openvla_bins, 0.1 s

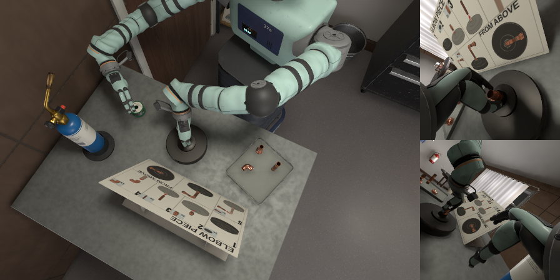R -276 -126 906, 25 75 61, 33 53 -79, 81, tips 13 -10 103, 18 89 104, 3 90 105. L -91 -1 964, 1 32 95, -25 -92 31, 17, tips 13 -19 104, 13 -60 105, 5 -36 62. Base. Camera 979, -1 -32 -95

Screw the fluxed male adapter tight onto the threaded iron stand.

128 128 128 128 128 128 255 128 128 128 128 128 128 128 128 128 128 128 128 128 128 128 33 128 128 128 128 128 128 128 128 128 128 128 128
